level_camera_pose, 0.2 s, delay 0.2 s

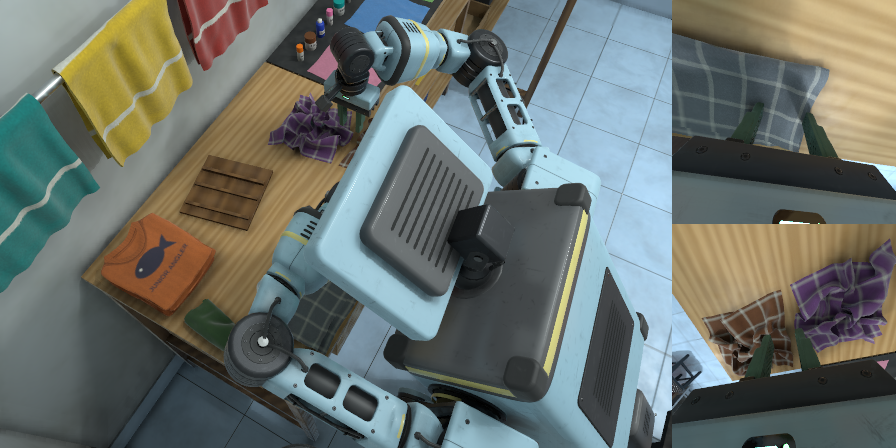R 20 902 756, 0 100 0, -86 0 51, 31. L 9 997 471, 0 100 1, 51 -1 86, 55. Base. Camera 1811, -1 88 48, 100 2 0
R505725439500600500414500551031 L502749368500600501551499586055 B500500500

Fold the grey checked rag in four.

L501750366500600501551499586050
